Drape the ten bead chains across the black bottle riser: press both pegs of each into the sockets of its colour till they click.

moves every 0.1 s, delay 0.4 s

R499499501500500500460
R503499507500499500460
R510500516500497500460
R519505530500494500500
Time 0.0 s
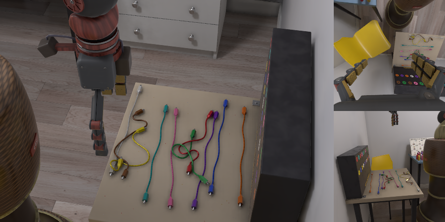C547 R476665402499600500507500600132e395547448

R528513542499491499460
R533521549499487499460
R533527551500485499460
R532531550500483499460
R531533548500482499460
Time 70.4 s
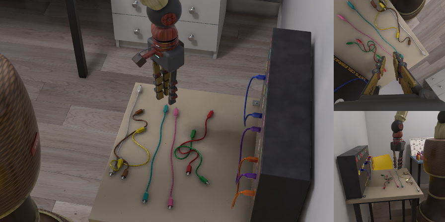C547 R498743499502600500434501575024e445584482

R490529509501497500500
R495522503
R499511501
R499504499
R499499499
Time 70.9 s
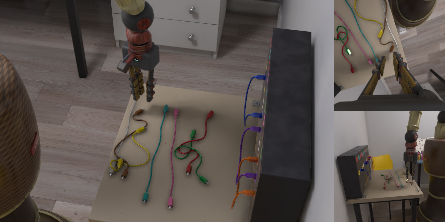C547 R482761515501600501413501549024e446594496

hold
hold
R500504500
R500510501
R499512501
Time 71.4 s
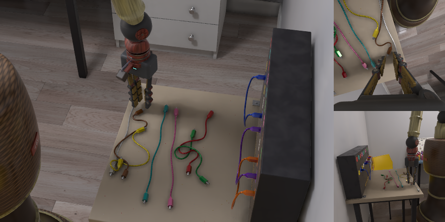C547 R481768516501600501413500549024e448600498

R499509500
R498504498
R497501496
R495500491
R492500486
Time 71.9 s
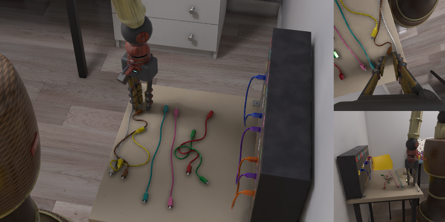C547 R482771517501600501413500549024e450603500

R491500484
R491500485
R492500488
R493500491
R495501494
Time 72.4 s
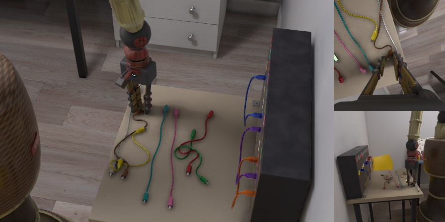C547 R480773514501600502413500549024e450603498

R497502497
R498503498
R498502498500499500476
hold
hold
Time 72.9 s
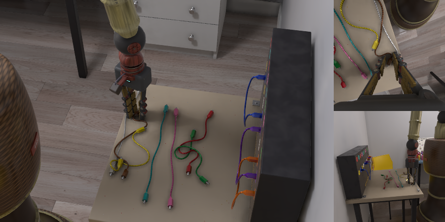C547 R477773509501600502413500549024e450602495

hold
hold
hold
hold
hold
